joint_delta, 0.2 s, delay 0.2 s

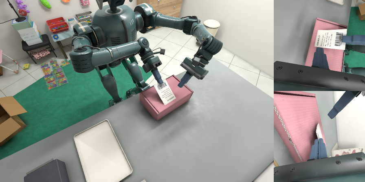R joints 108 19 -100 118 -131 90 14, 494 -19 138, 82 -3 -57, 57 -2 82, 0. L joints 96 23 -81 63 -63 80 -50, 576 40 152, -1 -58 -82, -100 1 0, 0. Torso joints 249. Base. Camera 807 -372 661, -51 34 -79, 57 82 -2

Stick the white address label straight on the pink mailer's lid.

R461484456528431518559499 L500500500501500499500501 B500500500
